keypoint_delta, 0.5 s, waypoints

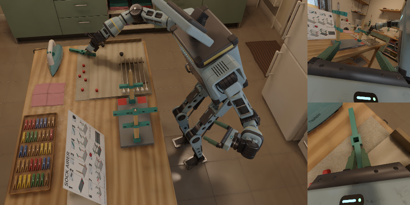R -466 1358 1653, -55 81 21, 36 1 93, 16. L 315 1198 853, -83 1 55, 55 0 83, 110. Base. Camera 1384, 1 76 65, 100 -2 0

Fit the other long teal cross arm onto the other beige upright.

R509457491507500513495500483 L500500500
